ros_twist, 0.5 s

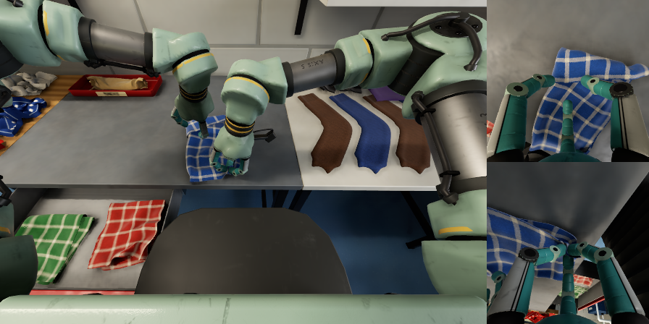R 394 41 801, 1 21 -98, -98 21 3, 3, tips 0 -11 144, 8 3 142, -8 5 142. L 528 142 840, 34 20 -92, 84 -50 20, 48, tips 0 32 147, 28 -16 147, -28 -16 147. Base. Head 0 52. Camera 101 0 1201, 62 0 -79, 0 -100 0

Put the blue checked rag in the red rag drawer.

right_twist: {linear: {x: 0.000, y: -0.001, z: 0.000}, angular: {x: 0.00, y: 0.00, z: 0.00}}
right_gripper: {position: 0.018}
right_thumb: {thumb_x: 0.000, thumb_y: 0.000, thumb_z: 0.000}
right_index: {index_x: 0.000, index_y: 0.000, index_z: 0.000}
right_middle: {middle_x: 0.000, middle_y: 0.000, middle_z: 0.000}
left_twist: {linear: {x: 0.013, y: 0.005, z: -0.034}, angular: {x: 0.00, y: 0.00, z: -0.01}}
left_gripper: {position: 0.049}
left_thumb: {thumb_x: 0.000, thumb_y: 0.002, thumb_z: 0.000}
left_index: {index_x: 0.000, index_y: 0.000, index_z: 0.000}
left_middle: {middle_x: 0.000, middle_y: 0.000, middle_z: 0.000}
cmd_vel: {linear: {x: 0.000, y: 0.000}, angular: {z: 0.000}}
head: {pan: 0.00, tilt: 0.00}
